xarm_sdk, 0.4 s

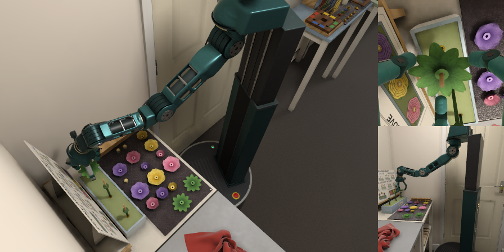R 675 123 167, 0 0 -100, -94 34 0, 75, tips 0 -44 152, 41 23 152, -41 23 152. Base. Camera 535 765 1249, -23 -53 -81, -94 34 5
arm.set_servo_cartesian([675.3, 123.1, 166.8, -179.9, -0.3, -109.7])
arm.set_gripper_position(432)
arm.move_thumb(0.0, -43.5, 152.4)
arm.move_index(40.7, 23.5, 152.0)
arm.move_middle(-40.7, 23.5, 152.2)
base.move(0.0, 0.0, 0.0)

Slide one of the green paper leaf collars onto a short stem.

arm.set_servo_cartesian([675.4, 123.1, 146.4, -179.9, -0.2, -109.6])
arm.set_gripper_position(347)
arm.move_thumb(0.0, -39.3, 151.8)
arm.move_index(35.6, 20.1, 151.4)
arm.move_middle(-36.1, 20.5, 151.5)
